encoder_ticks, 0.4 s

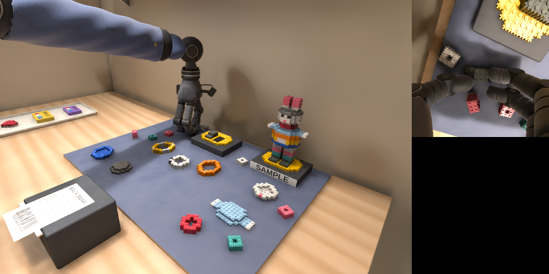R joints 41 -12 -4 42 48 -82 122, 947 -90 21, -1 0 -100, -93 -36 1, 20, tips 0 -22 159, 15 20 160, -15 21 160. Torso joints 927. Base. Camera 417 -638 356, 67 60 -43, 68 -74 2
2518,1915,2002,2523,2599,1120,3435,20,0,-22,159,15,20,160,-15,21,160,927,0,0,2048

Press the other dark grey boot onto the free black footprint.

2518,1915,2002,2523,2599,1120,3435,9,0,-16,159,15,15,160,-15,17,160,927,0,0,2048
